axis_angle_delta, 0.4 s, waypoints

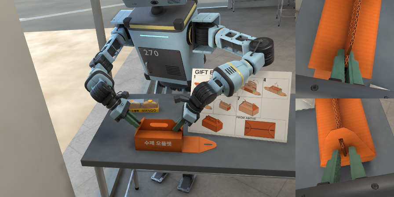R 560 113 105, -23 63 -74, 94 34 0, 17. L 502 275 87, 19 -54 -82, -94 -34 0, 4. Base. Camera 1326 672 732, -74 -47 -47, -50 86 -9

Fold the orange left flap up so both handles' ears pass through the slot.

right position: -0.1 0.2 -0.1; rotation: 0.82 0.52 -0.22 0.1; gripper: 1.6
left position: 0.1 0.0 -0.2; rotation: 0.90 0.39 -0.17 0.4; gripper: 0.3
base: -0.1 0.0 0.0
